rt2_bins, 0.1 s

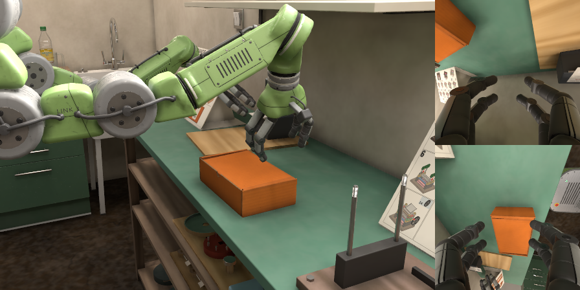R 603 -166 176, 15 31 -94, -99 0 -16, 77, tips 18 -47 146, 18 47 147, -18 47 146, -18 -47 146. L 722 204 163, 61 -47 -63, 53 84 -11, 46, tips 18 36 147, 18 -25 147, -18 -25 147, -18 25 146. Base. Camera 144 -901 470, 38 87 -32, 92 -40 -1

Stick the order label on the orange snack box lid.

0 128 128 128 128 128 128 97 128 128 128 128 128 128 128 128 128 128 128 128 127 141 127 105 136 151 191 128 125 128 128 130 128 128 130 128 128 127 128 128 128 128
